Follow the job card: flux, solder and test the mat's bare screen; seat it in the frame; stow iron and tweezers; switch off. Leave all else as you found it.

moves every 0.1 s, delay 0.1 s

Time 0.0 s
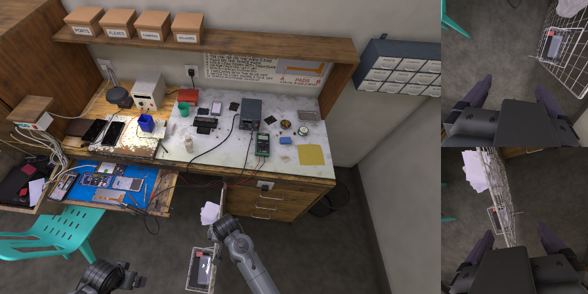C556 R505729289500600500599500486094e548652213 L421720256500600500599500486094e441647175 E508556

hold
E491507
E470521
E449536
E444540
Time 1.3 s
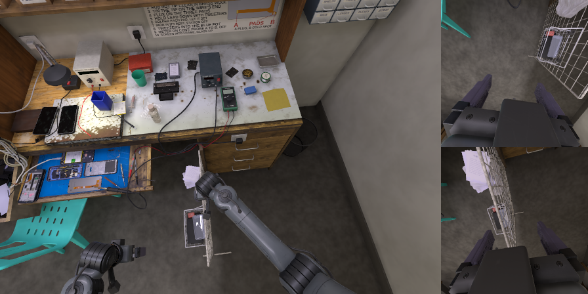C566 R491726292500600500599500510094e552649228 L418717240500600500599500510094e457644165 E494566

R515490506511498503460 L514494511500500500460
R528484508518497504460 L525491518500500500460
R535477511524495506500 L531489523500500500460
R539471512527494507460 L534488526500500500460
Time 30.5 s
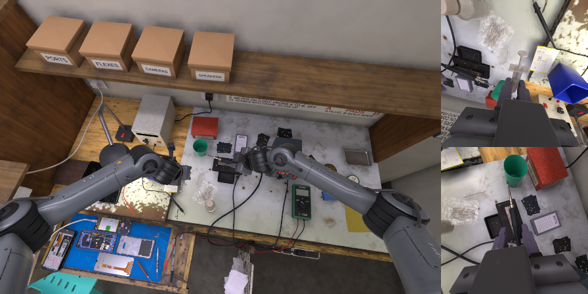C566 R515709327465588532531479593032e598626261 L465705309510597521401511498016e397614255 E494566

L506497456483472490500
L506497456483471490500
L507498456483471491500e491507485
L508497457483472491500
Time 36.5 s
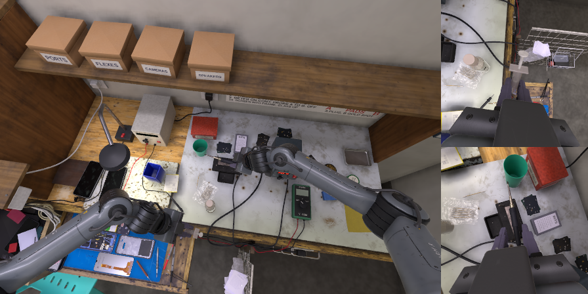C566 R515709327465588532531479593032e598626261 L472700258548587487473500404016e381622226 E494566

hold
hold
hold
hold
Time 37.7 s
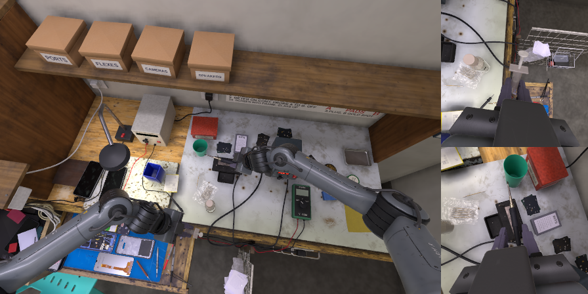C566 R515709327465588532531479593032e598626261 L472700258548587487473500404016e381622226 E494566

hold
hold
hold
hold
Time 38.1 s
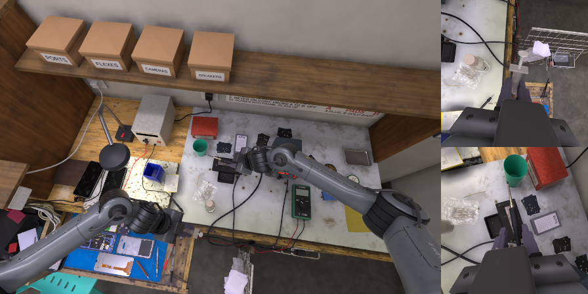C566 R515709327465588532531479593032e598626261 L472700258548587487473500404016e381622226 E494566

hold
hold
hold
hold
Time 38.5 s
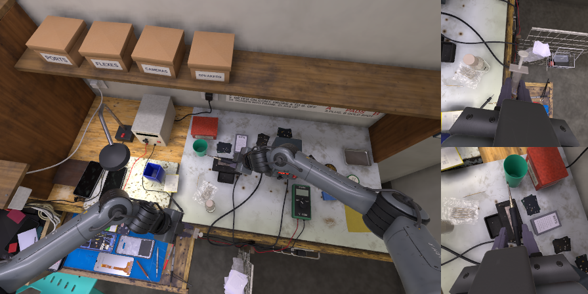C566 R515709327465588532531479593032e598626261 L472700258548587487473500404016e381622226 E494566

hold
hold
hold
hold
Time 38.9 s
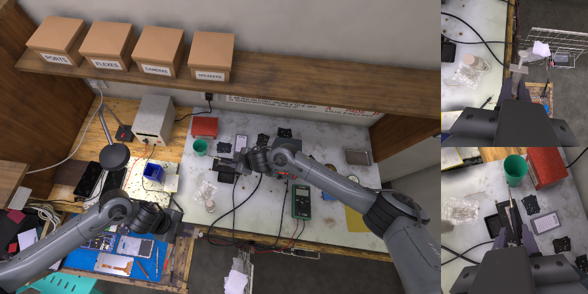C566 R515709327465588532531479593032e598626261 L472700258548587487473500404016e381622226 E494566

hold
hold
hold
hold
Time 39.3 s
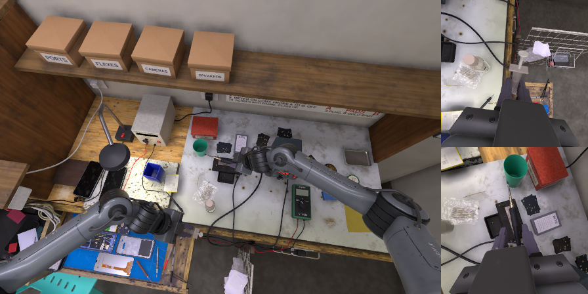C566 R515709327465588532531479593032e598626261 L472700258548587487473500404016e381622226 E494566

hold
hold
hold
hold
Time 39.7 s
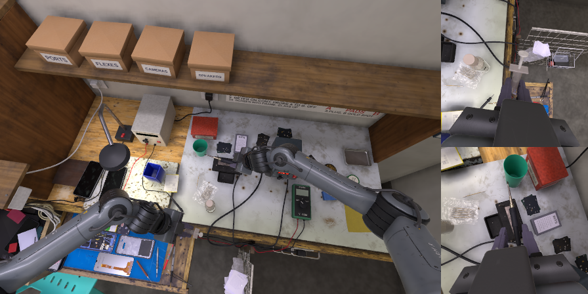C566 R515709327465588532531479593032e598626261 L472700258548587487473500404016e381622226 E494566

hold
hold
hold
hold
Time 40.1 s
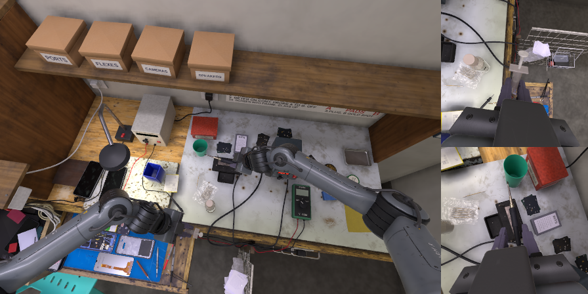C566 R515709327465588532531479593032e598626261 L472700258548587487473500404016e381622226 E494566

hold
hold
R497508503501500502500
R493517506501499503500
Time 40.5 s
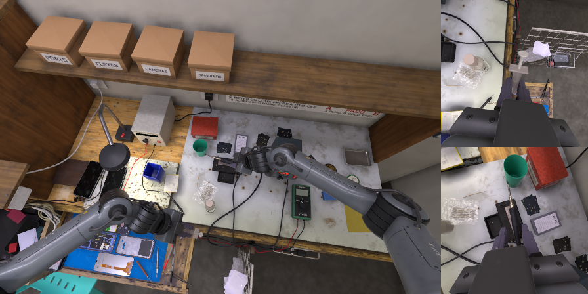C566 R515711327464587533532479592032e597626260 L473700258548587487473500404016e381622226 E494566

R490525507501499504500
R488527510501499505500
R491523508501499504500
R493515506
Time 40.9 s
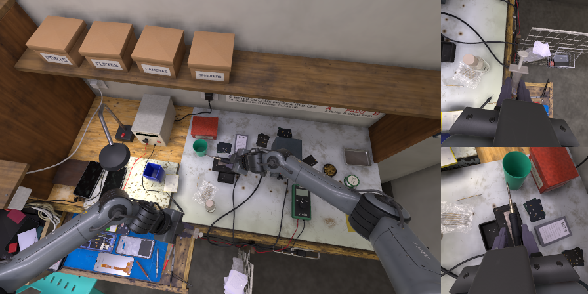C566 R510722331458585533531480593032e589630261 L472700258548587487473500404016e381622226 E494566

R495511504
R495509504
R497506502
hold
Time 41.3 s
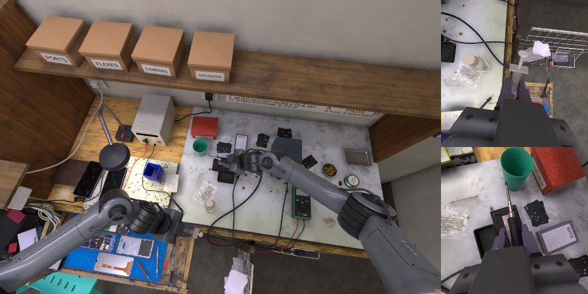C566 R508725333458584533531479593032e585631262 L473700258548587487473500404016e381622226 E494566

R500503500500500500468
hold
hold
hold
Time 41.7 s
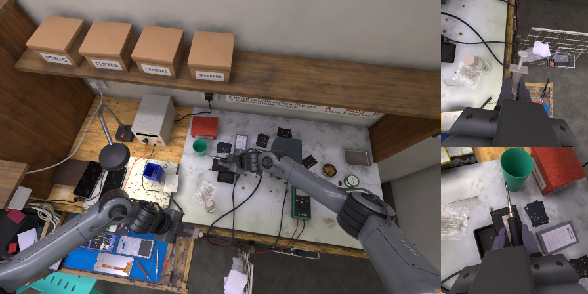C566 R508725333457584533531480593032e585631262 L473700258548587487473500404016e381622226 E494566

hold
R501502500
hold
hold
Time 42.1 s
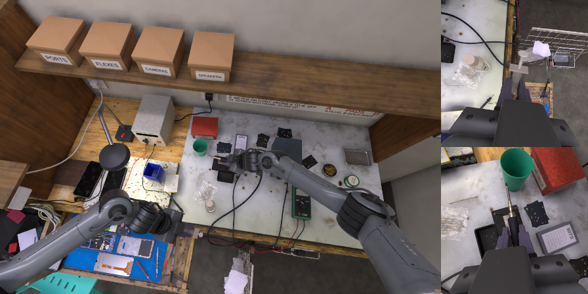C566 R508725333457584533531479593021e585631262 L473700258548587487473500404016e381622226 E494566

R501491499
R502478499
R505465498
R511459496500501500500
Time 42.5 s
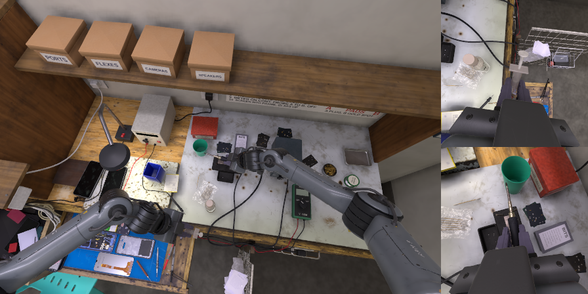C566 R509716332458584533531479593021e591629262 L472700258548587487473500404016e381622226 E494566

R525460488497506500500e537486494
R538463481494511499500
R548467477492513499500
R553470475492514499500
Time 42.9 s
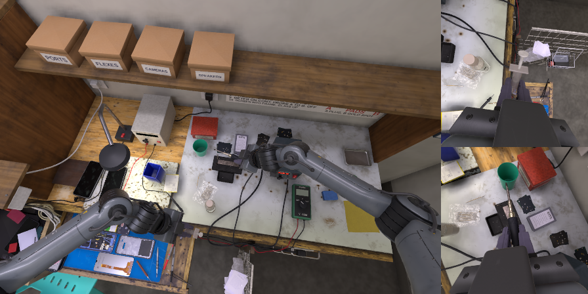C566 R524699324463587533544485589021e609622256 L473700258548587487473500404016e381622226 E494566

R555471473492514499500
R556471472492514498500
R556471473491515498500
R557473474491515499500e537463480
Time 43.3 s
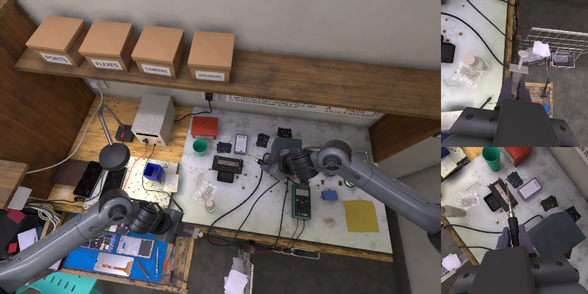C566 R549686312472591530563494578021e627611246 L472700258548587487473500404016e381622226 E494566

R560480476491516499500e534460479
R564490479490519498500
R566504485487524496500
R566516491485528495500
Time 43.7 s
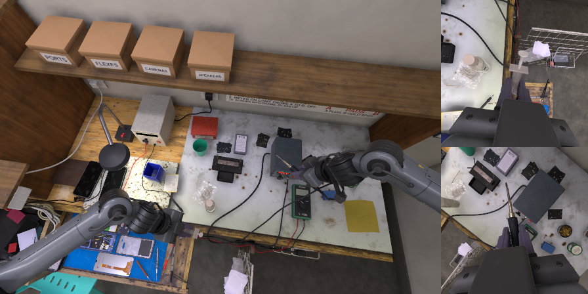C566 R576681303483596522583502556021e639595237 L473700258548587487473500404016e381622226 E494566

R565524495486528495500
R564529497486528495500
R563530498486528495500
R559530498487526495500
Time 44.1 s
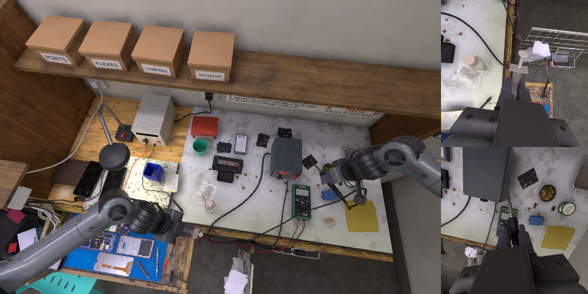C566 R605693301495600505599504514021e639596237 L472700258548587487473500404016e381622226 E494566

R547533498490521496500
R532535498493515497500
R517531499496508498500
R506524500
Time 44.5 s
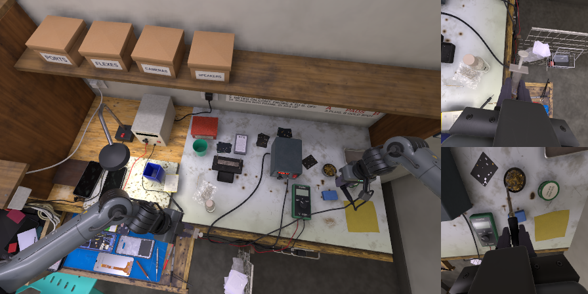C566 R620708299499600493599501490021e633604241 L472700258548587487473500404016e381622226 E494566

R501513500
hold
hold
hold
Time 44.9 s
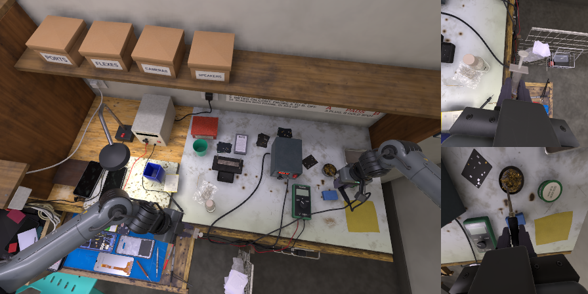C566 R620711299499600494599500490021e632605242 L473700258548587487473500404016e381622226 E494566

hold
R500505500501499500500
R500510499503499500500
R500511499
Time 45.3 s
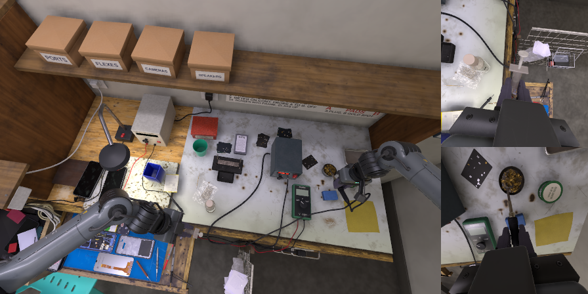C566 R620714299499600495600500490021e632606241 L472700258548587487473500404016e381622226 E494566

R500508499
R501504496
R504502492500500500500
R508501493
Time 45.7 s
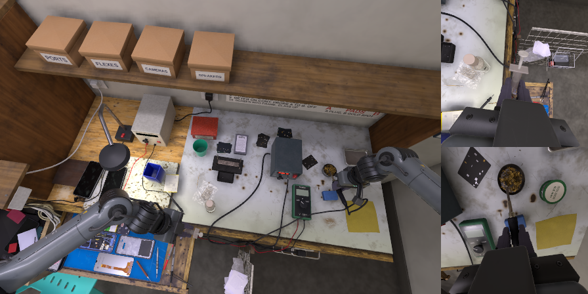C566 R621716297499600497600500490020e633606239 L472700258548587487473500404016e381622226 E494566

R510500497
R509500503
R507500507
R502500509
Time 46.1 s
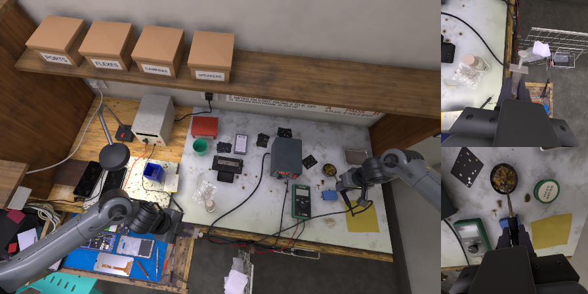C566 R625716298499600497600501490020e633606239 L472700258548587487473500404016e381622226 E494566

R498500510
R493500507
R490500502
R491500497
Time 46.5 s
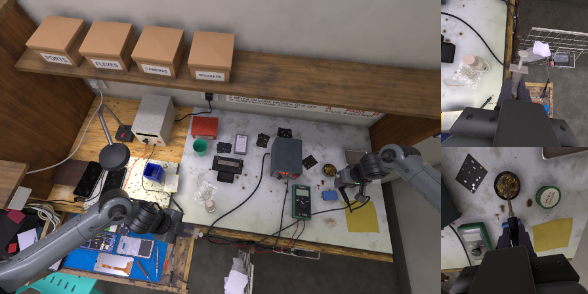C566 R622716301499600497600500490020e631607241 L472700258548587487473500404016e381622226 E494566

R493500493
R498500490
R503500490
R507500493
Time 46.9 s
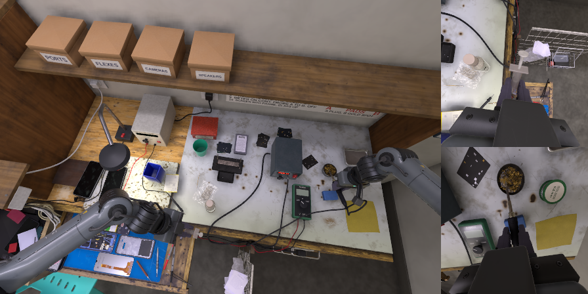C566 R621716297499600497600500490020e633606239 L473700258548587487473500404016e381622226 E494566

R509500498
R510500503
R508500507
R502501509
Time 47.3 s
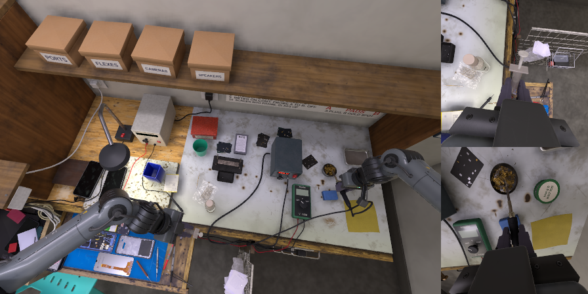C566 R625716298499600497600501490020e633606239 L473700258548587487473500404016e381622226 E494566

R497501509
R492500507
R490500503
R491500497e500499501
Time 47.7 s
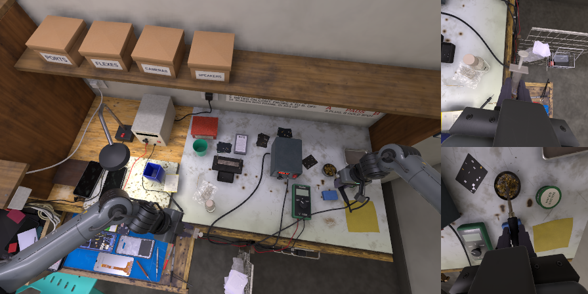C566 R622716301499600497600500490020e631608242 L472700258548587487473500404016e381622226 E494566

R493501492e503496497
R498501490
R503500490
R507500492
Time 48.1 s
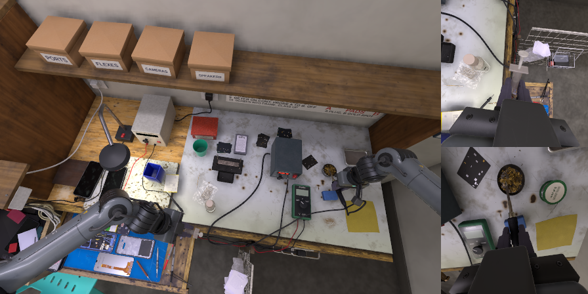C566 R621717297499600497600500490020e633606239 L472700258548587487473500404016e381622226 E494566

R510500497
R510500503
R507500507
R502501509
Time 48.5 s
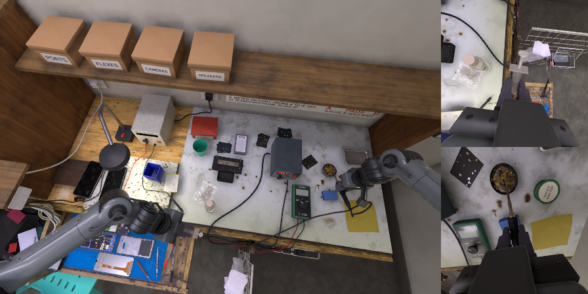C566 R625717298499600497600501490020e633606240 L473700258548587487473500404016e381622226 E494566

R498501510
R493500507
R490500502
R490500497
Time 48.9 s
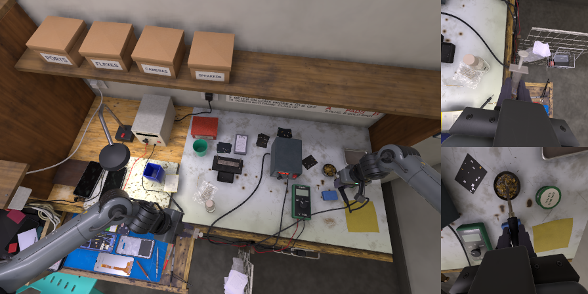C566 R622717301499600497600500490020e631607242 L472700258548587487473500404016e381622226 E494566

R492501493
hold
R499500498
R500500499
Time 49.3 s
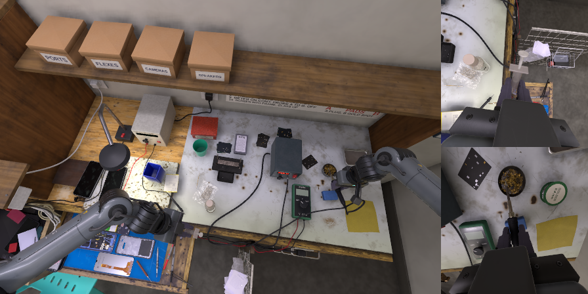C566 R620717299499600497600500490020e632607241 L473700258548587487473500404016e381622226 E494566

hold
R500499499
R501491497
R505484493501500500500
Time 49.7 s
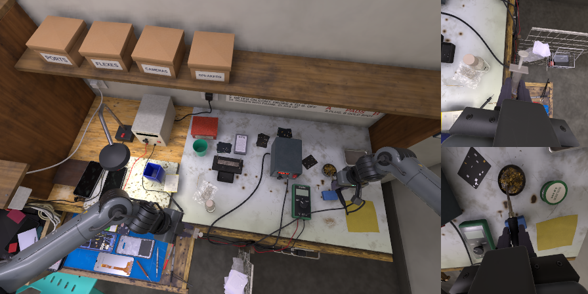C566 R620715299499600497600500490020e632606240 L472700258548587487473500404016e381622226 E494566

R516491480507500499500
R526502465513499499500
R531510453516498499500
R532512452517498500500
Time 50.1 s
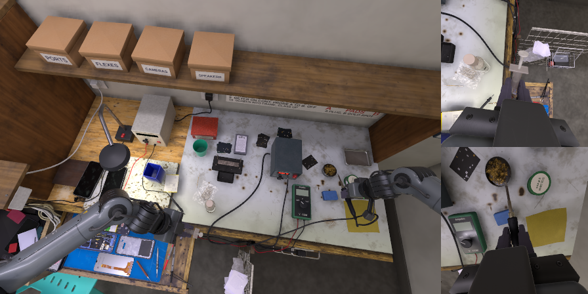C566 R630715285502599513600499491020e643592225 L473700258548587487473500404016e381622226 E494566

R527512460515498500500
R521512469511498499500
R512514482506499499500
R506514493
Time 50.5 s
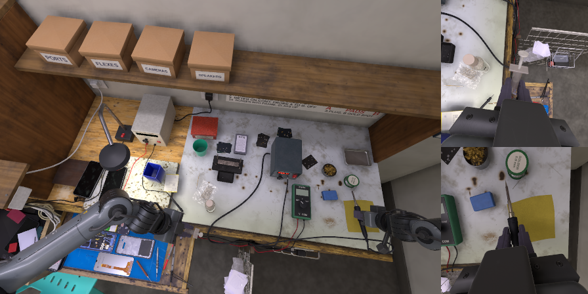C566 R639721271502596529600500494020e646586219 L472700258548587487473500404016e381622226 E494566

R502509498
hold
hold
hold
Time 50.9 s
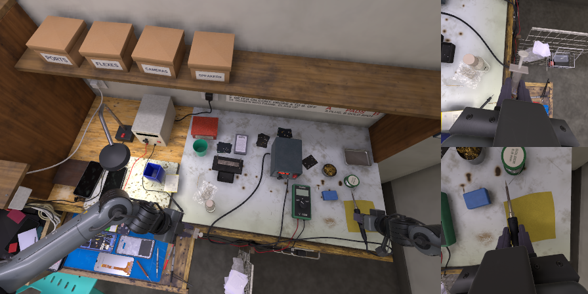C566 R639723270502596529600500494020e645588219 L473700258548587487473500404016e381622226 E494566

hold
R503502500
R505505500501500500500
R504505500
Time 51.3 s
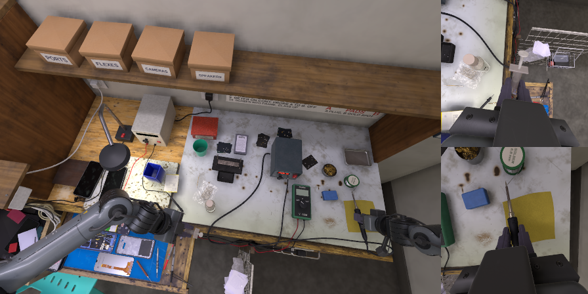C566 R640724270502595530600500493020e645589219 L472700258548587487473500404016e381622226 E494566

R503504500
R502503501
R501503500
hold
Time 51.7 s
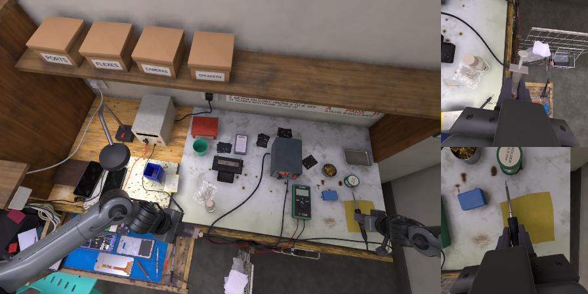C566 R641726271502595531600500493020e645590218 L473700258548587487473500404016e381622226 E494566

hold
hold
hold
hold
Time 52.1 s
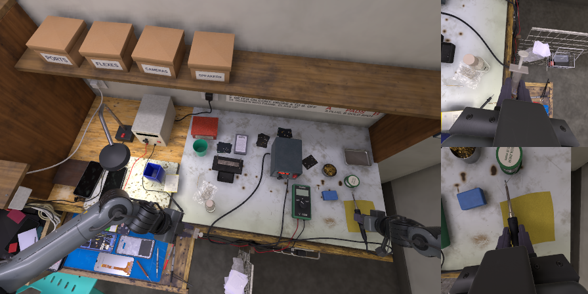C566 R641726270502595530600500493020e644591218 L472700258548587487473500404016e381622226 E494566

hold
R500500499
hold
hold
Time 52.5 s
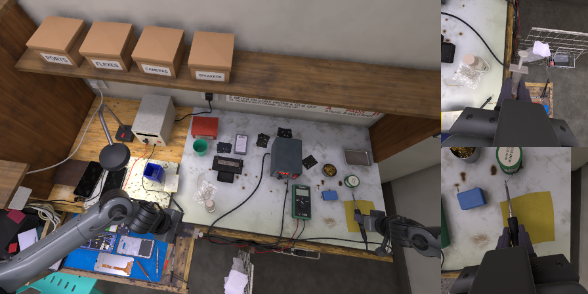C566 R641726270502595530600500493020e645590218 L472700258548587487473500404016e381622226 E494566

hold
hold
hold
hold
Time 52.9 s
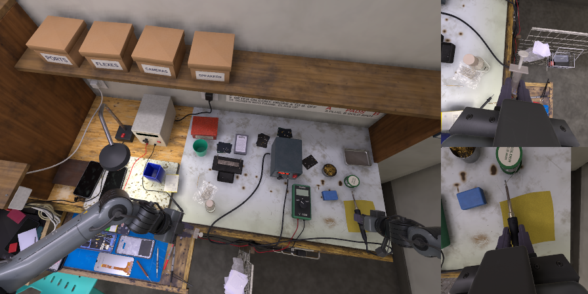C566 R641726270502595530600500493020e645590218 L472700258548587487473500404016e381622226 E494566

R501501500
hold
hold
hold
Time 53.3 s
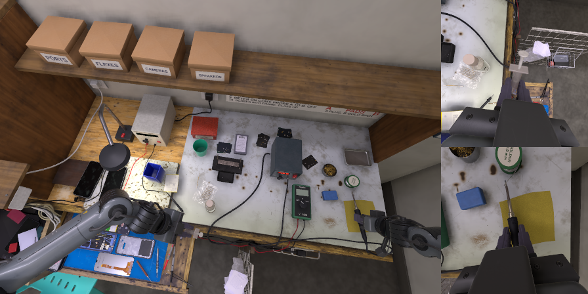C566 R641726270502595530600500493020e644591218 L472700258548587487473500404016e381622226 E494566

hold
R500500499
hold
hold
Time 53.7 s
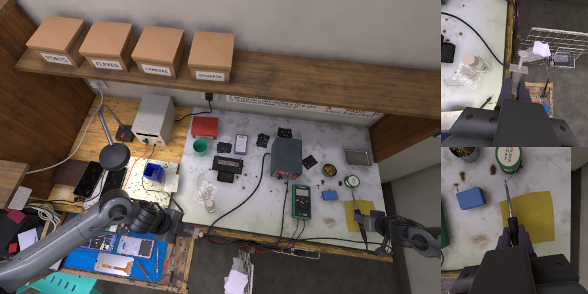C566 R641726270502595530600500493020e644591218 L472700258548587487473500404016e381622226 E494566

R500501500
hold
hold
hold
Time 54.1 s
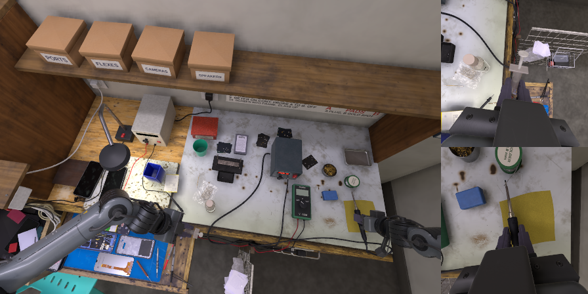C566 R641727270502595530600500493020e644591218 L472700258548587487473500404016e381622226 E494566

hold
hold
hold
R500497500
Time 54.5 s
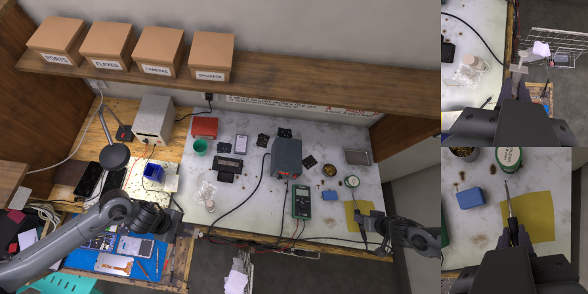C566 R641727270502595530600500493020e644591218 L472700258548587487473500404016e381622226 E494566

R500493500
R501483499
R500472499
R501460500
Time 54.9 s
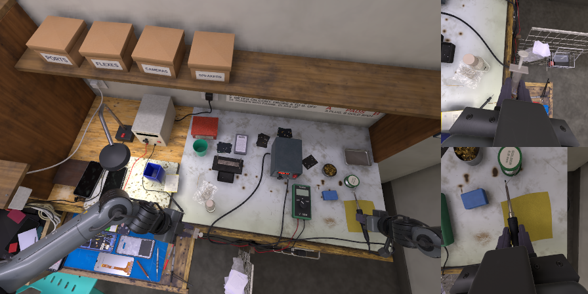C566 R641719270502595530600500493020e646583219 L472700258548587487473500404016e381622226 E494566

R501453500
R501460500
R500475500
R499489500
